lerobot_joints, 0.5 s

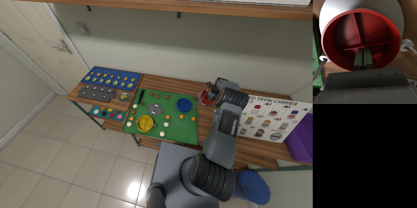R joints 12 68 56 -1 56 -51, 651 -128 29, 0 -1 -100, 64 -77 1, 2. Torso joints 547. Base. Head 14 55. Camera 10 184 744, 55 14 -82, 25 -97 0
{"j1.pos": 12.0, "j2.pos": 68.1, "j3.pos": 55.8, "j4.pos": -0.9, "j5.pos": 55.6, "j6.pos": -51.1, "grip.pos": 2, "t1.pos": 547.2, "forward.pos": 0.0, "left.pos": 0.0, "turn_left.pos": 0.0, "pan.pos": 14.5, "tilt.pos": 55.5}

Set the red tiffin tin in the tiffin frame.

{"j1.pos": 11.8, "j2.pos": 63.7, "j3.pos": 65.0, "j4.pos": -0.6, "j5.pos": 51.1, "j6.pos": -32.5, "grip.pos": 0, "t1.pos": 547.2, "forward.pos": -0.2, "left.pos": 0.0, "turn_left.pos": 0.0, "pan.pos": 14.4, "tilt.pos": 55.4}
